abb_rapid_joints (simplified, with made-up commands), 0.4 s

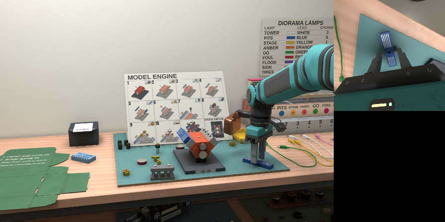R joints -13 3 107 0 69 -42, 655 138 34, 0 0 -100, -82 57 0, 43. Camera -433 289 473, 96 15 -24, 15 -99 -1
MoveAbsJ [-13.1,3.2,107.4,-0.3,69.3,-42.3], v10, fine, tool0;
g_MoveTo 42.5;

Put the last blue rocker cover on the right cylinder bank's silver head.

MoveAbsJ [-13.2,3.4,108.3,-0.3,68.1,-42.2], v30, fine, tool0;
g_MoveTo 43.1;
